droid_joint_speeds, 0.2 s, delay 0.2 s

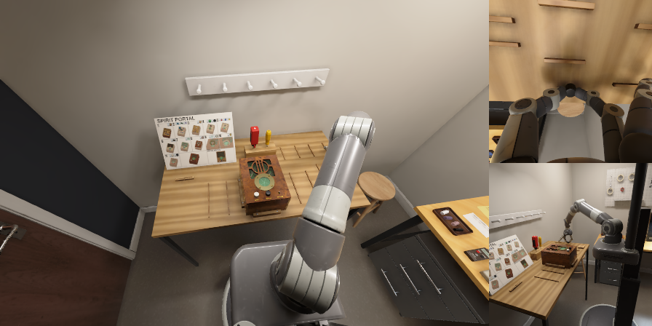R joints 31 63 -16 63 -3 58 -64, 622 -479 30, 5 -13 -99, 100 6 4, 13, tips 0 -19 174, 30 121 161, 0 17 177, -30 126 156. Torso joints 859. Base. Head -5 50. Camera 17 149 823, 63 -6 -77, -9 -100 0

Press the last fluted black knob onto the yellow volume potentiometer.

[-0.30, -0.47, -0.26, 0.54, 0.10, 0.03, 0.11, 1.00, 0.000, 0.000, 0.000, 0.000, 0.000, 0.000, 0.000, 0.000, 0.000, 0.000, 0.000, 0.000, -0.001, 0.000, 0.000, 0.00, 0.00, 0.00]
